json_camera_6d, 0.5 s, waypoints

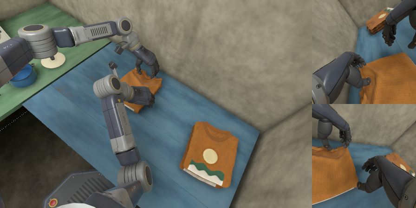R -70 -18 778, -11 34 93, 96 -20 19, 44, tips 15 17 124, 21 76 125, 4 76 125, -13 77 122, -27 79 109. L -48 -145 857, -7 61 79, -95 -28 13, 43, tips 15 -18 125, 21 -76 125, 4 -76 125, -13 -77 121, -28 -79 109. Base. Camera 1531, 11 -53 -84
{"right": {"position": [-0.070, -0.018, 0.778], "rotation": [-0.248, -0.918, 0.309, 0.962, -0.197, 0.188], "gripper": 0.044, "thumb": [0.015, 0.017, 0.124], "index": [0.021, 0.076, 0.125], "middle": [0.004, 0.076, 0.125], "ring": [-0.013, 0.077, 0.122], "little": [-0.027, 0.079, 0.109]}, "left": {"position": [-0.048, -0.145, 0.857], "rotation": [-0.295, 0.746, -0.597, -0.953, -0.277, 0.125], "gripper": 0.043, "thumb": [0.015, -0.018, 0.125], "index": [0.021, -0.076, 0.125], "middle": [0.004, -0.076, 0.125], "ring": [-0.013, -0.077, 0.121], "little": [-0.028, -0.079, 0.109]}, "base": [0.000, 0.000, 0.000]}

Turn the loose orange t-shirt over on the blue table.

{"right": {"position": [-0.084, -0.003, 0.774], "rotation": [-0.066, -0.939, 0.337, 0.991, -0.021, 0.134], "gripper": 0.044, "thumb": [0.015, 0.017, 0.124], "index": [0.021, 0.076, 0.125], "middle": [0.004, 0.076, 0.125], "ring": [-0.013, 0.077, 0.122], "little": [-0.027, 0.079, 0.109]}, "left": {"position": [-0.039, -0.126, 0.852], "rotation": [-0.407, 0.695, -0.592, -0.903, -0.404, 0.145], "gripper": 0.043, "thumb": [0.015, -0.018, 0.125], "index": [0.021, -0.076, 0.125], "middle": [0.004, -0.076, 0.125], "ring": [-0.013, -0.077, 0.121], "little": [-0.028, -0.079, 0.109]}, "base": [0.000, 0.000, 0.000]}
